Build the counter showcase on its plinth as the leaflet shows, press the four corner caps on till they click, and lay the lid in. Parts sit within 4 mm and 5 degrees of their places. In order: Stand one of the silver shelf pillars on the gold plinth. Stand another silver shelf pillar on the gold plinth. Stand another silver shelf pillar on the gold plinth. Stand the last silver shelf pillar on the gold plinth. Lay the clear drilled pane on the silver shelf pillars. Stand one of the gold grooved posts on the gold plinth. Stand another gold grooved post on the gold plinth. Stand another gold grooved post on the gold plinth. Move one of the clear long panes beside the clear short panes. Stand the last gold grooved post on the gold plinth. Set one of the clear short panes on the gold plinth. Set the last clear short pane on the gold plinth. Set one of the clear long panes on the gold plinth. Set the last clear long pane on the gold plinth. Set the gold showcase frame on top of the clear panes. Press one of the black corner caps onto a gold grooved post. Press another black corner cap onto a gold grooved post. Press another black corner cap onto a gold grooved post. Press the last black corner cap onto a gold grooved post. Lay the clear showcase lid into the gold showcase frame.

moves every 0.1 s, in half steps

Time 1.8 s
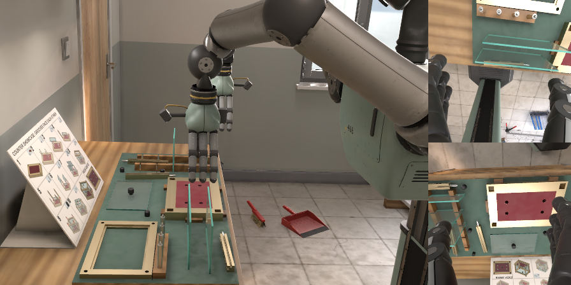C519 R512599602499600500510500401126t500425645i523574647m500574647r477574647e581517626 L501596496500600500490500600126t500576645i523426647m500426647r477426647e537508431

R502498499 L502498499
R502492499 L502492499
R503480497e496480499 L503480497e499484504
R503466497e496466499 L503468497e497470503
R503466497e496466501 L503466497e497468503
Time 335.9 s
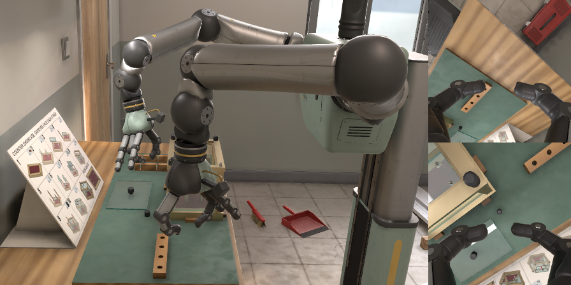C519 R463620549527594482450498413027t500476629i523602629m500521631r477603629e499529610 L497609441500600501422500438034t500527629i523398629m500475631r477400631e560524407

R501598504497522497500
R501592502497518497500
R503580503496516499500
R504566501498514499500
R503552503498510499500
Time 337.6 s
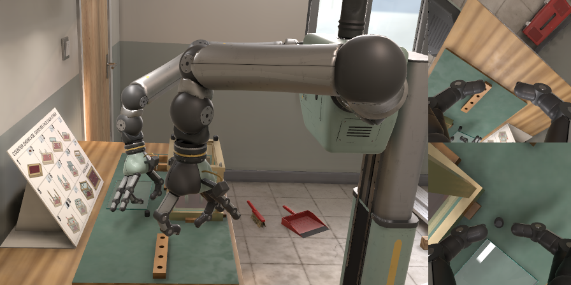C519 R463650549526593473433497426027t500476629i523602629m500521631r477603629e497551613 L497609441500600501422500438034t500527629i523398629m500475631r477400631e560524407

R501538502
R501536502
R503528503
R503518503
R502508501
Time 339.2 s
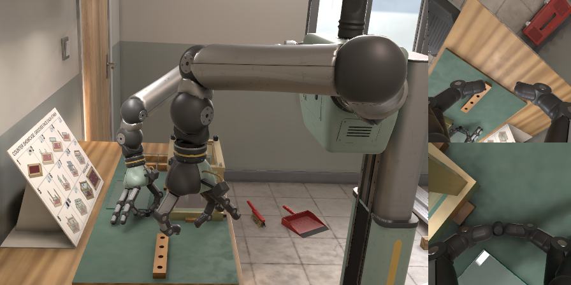C519 R463659549526593473433497426013t500483629i523602629m500513631r477603629e497557611 L497609441500600501422501438034t500527629i523398629m500475631r477400631e560524407

Rt500503498i500496503m500494496r500495504
Rt500504497i500494505m500491494r500494505
Ri500494505m500492495r500494505
Rt500505497i500494505m500491496r500494505
Ri500494505r500494505
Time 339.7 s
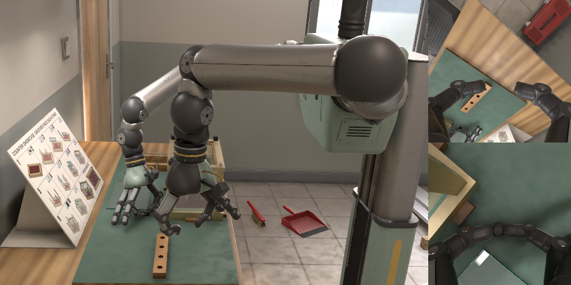C519 R463659549526593473433497426011t500483628i523596634m500512629r477599632e497557611 L497609441500600501422501438034t500527629i523398629m500475631r477400631e560524407

Rt500505498i500493504r500494505
R503496503i500493504r500494505
R503474503i500493504
R504448501i500493504r500492506
R502420501500498500500e496448507
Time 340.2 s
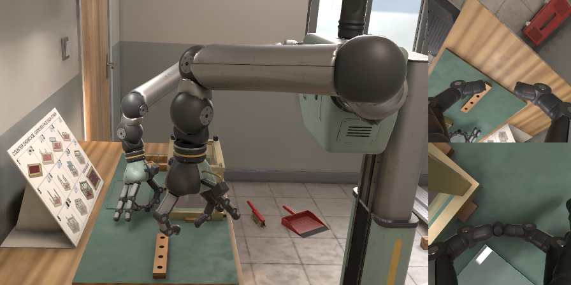C519 R463654549526593473433497426011t500483628i523586641m500512630r477593637e497554613 L497610441500600501422501438034t500527629i523398629m500475631r477400631e560524407

R501402502500494500500i500493503r500496503
R503392503500492500500i500494503
R504394501500492500500
R504392501500492500500
R506394502500490500500
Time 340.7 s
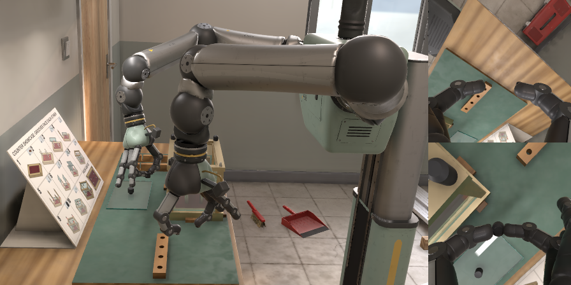C519 R463626549526593475438496421011t500483628i523578645m500512630r477589640e498536616 L497609441500600501422501438034t500527629i523398629m500475631r477400631e560524407

R522402502501484498500e513426491
R548416501501478498500e518424497
R574446503500472500500e517448513
R595474503501466498500e513472520
R603492503501464498500e508486517
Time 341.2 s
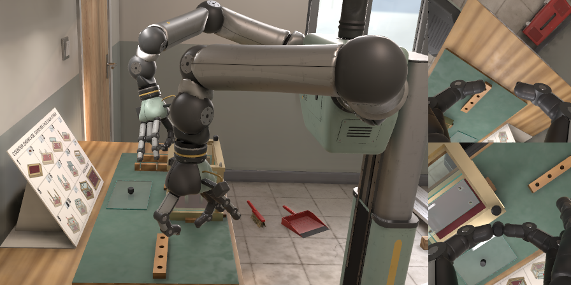C519 R478607550531593482458497409011t500483628i523578645m500512630r477589640e503520620 L497609441500600501422501438034t500527629i523398629m500475631r477400631e560524407

R606498502501462498500e506490514
R605500504501464498500e505490510
R601498502499464498500e505492506
R593498502498468499500e502496499
R585502502500472500500e500498494
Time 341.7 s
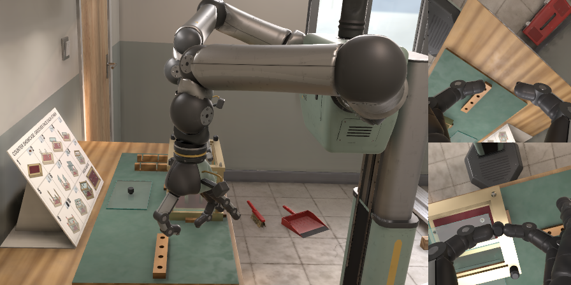C519 R506607550535593493490497401011t500483628i523578645m500512630r477589640e504518624 L497610441500600501422501438034t500527629i523398629m500475631r477400631e560524407

R562510501501476498500e496500484
R541520502501480498500
R518522501500488500500
R508518502
R503510503499498498500
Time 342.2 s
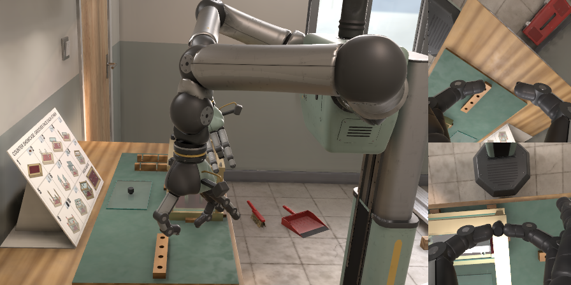C519 R515612550536593499505497400011t500483628i523578645m500512630r477589640e503519621 L497610441500600501422501438034t500527629i523398629m500475631r477400631e560524407

hold
hold
hold
R501500502
R502502501
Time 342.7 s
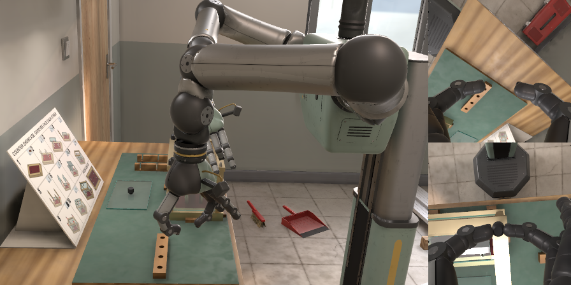C519 R515612550537593499506497400011t500483628i523578645m500512630r477589640e503519621 L497609441500600501422500438034t500527629i523398629m500475631r477400631e560524407

R504506501
R504506501498500501500
R502506501
R501506502
R503508503
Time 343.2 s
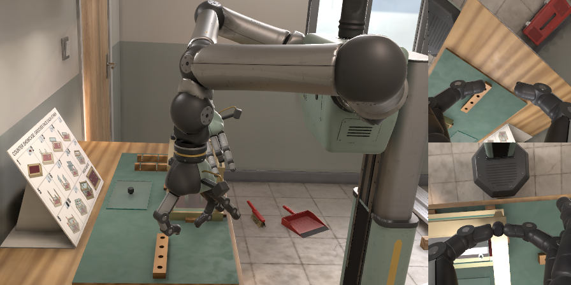C519 R515615550537593498506496400011t500483628i523578645m500512630r477589640e503521621 L497609441500600501422500438034t500527629i523398629m500475631r477400631e560524407

R503508503
R501508502
R501508502
R503508503
R503506503
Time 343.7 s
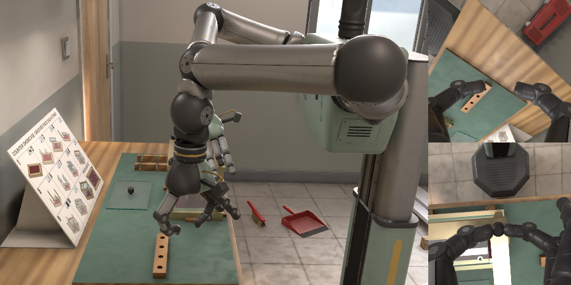C519 R515617550537593498506496400011t500483628i523578645m500512630r477589640e502522621 L497609441500600501422501438034t500527629i523398629m500475631r477400631e560524407

R501506502
R502504501
hold
R503502503
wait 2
Rt500503499m500493497
Rt500501500m500498499
Rt500499500m500500501
Rm500501500
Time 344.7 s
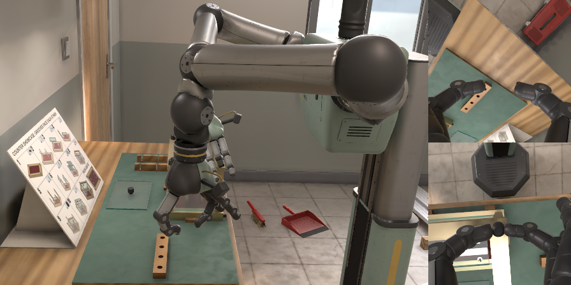C519 R515618550537593498506496400013t500482628i523578645m500513630r477589640e502523621 L497609441500600501422501438034t500527629i523398629m500475631r477400631e560524407

Rt500499500
Rt500499500m500501500
Rt500497500m500503500
Rt500492500i500508496m500509500r500504497
Ri500516491m500509500r500509493
Rt500496500i500517490m500506500
Ri500516490r500506495
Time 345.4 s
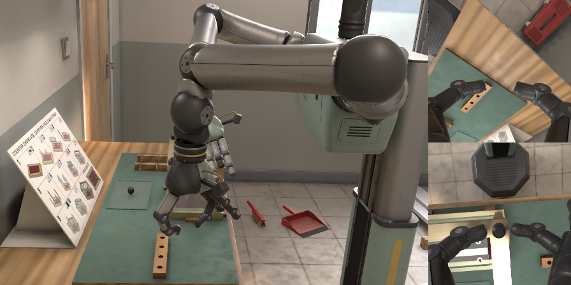C519 R515618550537593498506496400029t500475628i523591638m500522630r477593637e502523621 L497609441500600501422501438034t500527629i523398629m500475631r477400631e560524407

Rt500501500i500510492
Ri500507494r500504497
Rt500501501r500511491
Ri500503498
Rr500507494
